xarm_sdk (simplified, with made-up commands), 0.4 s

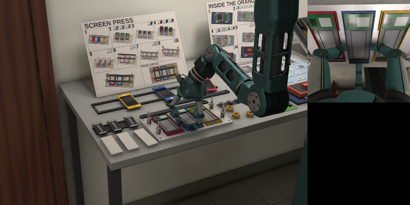R 314 -117 891, -1 1 -100, -94 -35 0, 63, tips 0 -41 152, 35 20 152, -34 19 152. Base. Camera -89 1045 1596, 38 -80 -46, -90 -43 1
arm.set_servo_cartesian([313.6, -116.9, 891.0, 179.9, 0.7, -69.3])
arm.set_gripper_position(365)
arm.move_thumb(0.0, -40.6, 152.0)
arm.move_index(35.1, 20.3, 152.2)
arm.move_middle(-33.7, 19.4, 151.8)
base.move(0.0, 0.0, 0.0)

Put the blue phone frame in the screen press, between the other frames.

arm.set_servo_cartesian([313.6, -116.9, 886.9, 180.0, 0.5, -69.5])
arm.set_gripper_position(280)
arm.move_thumb(0.0, -30.6, 150.0)
arm.move_index(24.1, 9.8, 148.7)
arm.move_middle(-24.3, 13.5, 149.8)
base.move(-0.1, 0.0, 0.0)
